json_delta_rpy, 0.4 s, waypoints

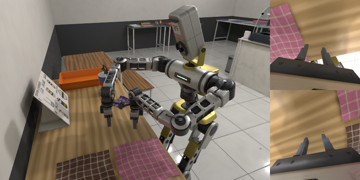R 507 -187 87, 1 0 -100, 42 91 1, 45. L 384 -80 84, 0 0 -100, -68 -74 0, 45. Base. Camera 848 592 760, -50 -73 -48, -82 57 0

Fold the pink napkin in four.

{"right": {"position": {"x": -23.7, "y": 27.7, "z": -3.1}, "rotation": {"roll": -0.1, "pitch": 0.0, "yaw": 26.0}}, "left": {"position": {"x": 31.9, "y": 82.8, "z": -3.4}, "rotation": {"roll": 0.0, "pitch": 0.1, "yaw": -16.4}}}
